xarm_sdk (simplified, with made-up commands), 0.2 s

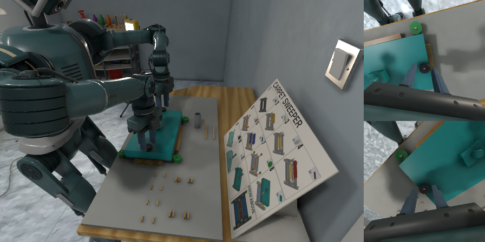R 373 -128 87, 0 1 -100, 44 90 1, 38. L 373 126 87, 0 0 -100, 43 90 0, 38. Base. Camera 553 -662 543, -10 83 -55, 99 12 0
right.set_servo_cartesian([372.9, -128.4, 87.2, 179.7, -0.1, 153.7])
right.set_gripper_position(293)
left.set_servo_cartesian([372.8, 126.4, 86.6, -179.9, -0.1, 154.5])
left.set_gripper_position(293)
base.move(0.0, 0.0, 0.0)

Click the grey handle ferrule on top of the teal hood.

right.set_servo_cartesian([385.5, -146.6, 118.2, 179.8, -0.1, 153.7])
left.set_servo_cartesian([395.8, 122.2, 106.6, -179.9, -0.1, 158.5])
left.set_gripper_position(316)
base.move(-0.1, 0.0, 0.0)
